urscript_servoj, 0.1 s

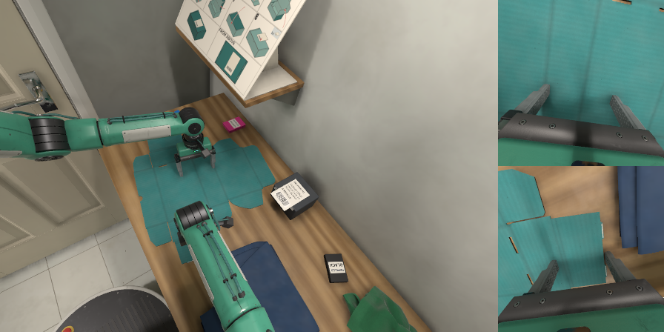R joints 48 13 -93 86 48 -74 96, 448 33 14, 2 4 -100, -29 -96 -4, 84. L joints 29 24 -32 67 45 -84 -91, 607 265 16, -6 -18 -98, -95 30 0, 109. Torso joints 831. Base. Camera 330 -204 803, 46 37 -81, 75 -64 13
servoj([0.8298, 0.2280, -1.6197, 1.4937, 0.8410, -1.2889, 1.6677]) # right
rq_move(59) # right
servoj([0.5037, 0.4121, -0.5540, 1.1779, 0.7843, -1.4741, -1.5954]) # left
rq_move(1) # left
set_torso([0.831])
set_base([0.000, 0.000, 0.0000])

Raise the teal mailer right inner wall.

servoj([0.8279, 0.2240, -1.6142, 1.4894, 0.8377, -1.2765, 1.6666]) # right
rq_move(60) # right
servoj([0.5021, 0.4048, -0.5568, 1.1566, 0.7828, -1.4579, -1.6046]) # left
rq_move(0) # left
